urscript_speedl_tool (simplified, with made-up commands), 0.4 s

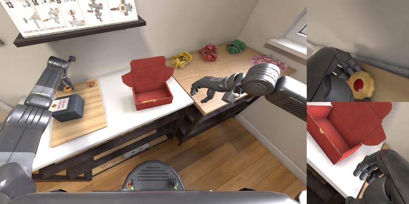R 211 388 318, -7 99 8, -62 -11 78, 40, tips 15 20 125, 21 74 126, 4 74 126, -12 75 122, -27 77 109. L -565 510 499, 0 100 0, 97 0 -24, 51, tips 15 -14 124, 21 -79 125, 4 -81 125, -13 -77 121, -27 -80 109. Base. Camera 536, 0 80 60, 100 0 0

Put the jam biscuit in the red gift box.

right: speedl(in_tool([0.000, 0.001, 0.000, 0.00, 0.00, 0.00]), a=5)
right: rq_move(150)
right: set_thumb([0.000, 0.000, 0.000])
right: set_index([0.000, 0.000, 0.000])
right: set_middle([0.000, 0.000, 0.000])
right: set_ring([0.000, 0.000, 0.000])
right: set_little([0.000, 0.000, 0.000])
left: speedl(in_tool([0.000, 0.001, -0.025, 0.00, 0.00, 0.00]), a=5)
left: rq_move(161)
left: set_thumb([0.002, -0.010, 0.000])
left: set_index([-0.001, 0.007, 0.001])
left: set_middle([0.000, 0.006, 0.001])
left: set_ring([0.000, 0.006, 0.000])
left: set_little([-0.001, 0.007, 0.000])
set_base([0.000, 0.000, 0.000])
